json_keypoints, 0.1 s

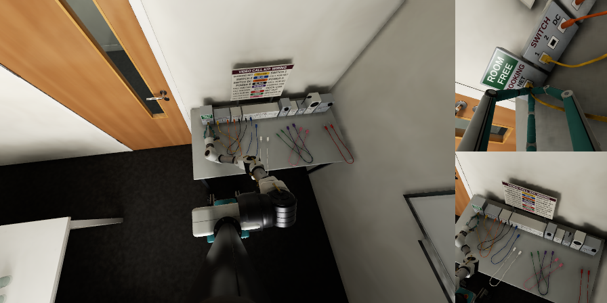R 721 67 41, 97 0 -24, -24 0 -97, 1, tips 0 -8 198, 7 4 198, -4 3 198. Base. Camera 31 -11 1203, 36 -4 -93, -13 -99 0
{"arm": {"points": [604.5, 66.4, 70.2, 723.5, 67.0, 51.5, 718.4, 67.0, 30.9], "thumb": [0.0, -8.2, 197.8], "index": [6.5, 3.9, 198.1], "middle": [-4.2, 3.3, 198.2]}, "base": [0.0, 0.0, 0.000]}

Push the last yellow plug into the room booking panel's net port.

{"arm": {"points": [613.7, 65.2, 71.9, 732.6, 65.5, 52.7, 727.7, 65.5, 33.3], "thumb": [0.0, 1.7, 194.4], "index": [-8.4, -4.7, 191.7], "middle": [9.8, -5.8, 191.8]}, "base": [0.0, -0.1, 0.000]}
